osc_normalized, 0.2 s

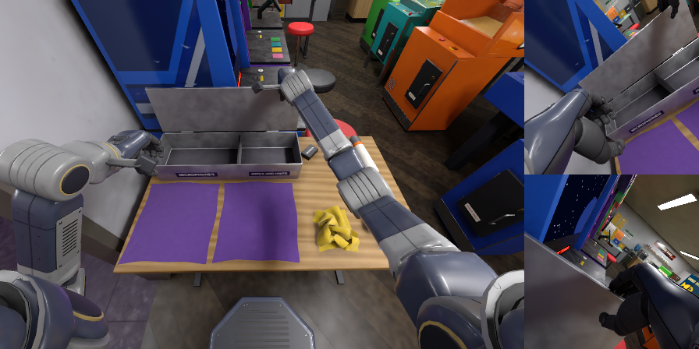R 796 -70 264, 49 0 -87, 87 1 49, 30, tips 14 25 125, 21 69 126, 4 69 126, -12 70 122, -27 72 109. L 437 266 283, 26 0 -97, -97 -1 -26, 35, tips 15 -22 124, 21 -72 125, 3 -72 125, -12 -72 122, -28 -74 109. Base. Head 0 52. Camera 109 1 658, 61 0 -79, 0 -100 0

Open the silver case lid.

[0.009, -0.006, -0.009, 0.000, 0.000, 0.000, 0.39, 0.000, 0.000, 0.000, 0.000, 0.000, 0.000, 0.000, 0.000, 0.000, 0.000, 0.000, 0.000, 0.000, 0.000, 0.000, 0.000, 0.000, 0.000, 0.000, 0.000, 0.000, 0.27, 0.000, 0.000, 0.000, 0.000, 0.000, 0.000, 0.000, 0.000, 0.000, 0.000, 0.000, 0.000, 0.000, 0.000, 0.000, 0.000, 0.000, 0.000, 0.000, 0.000]
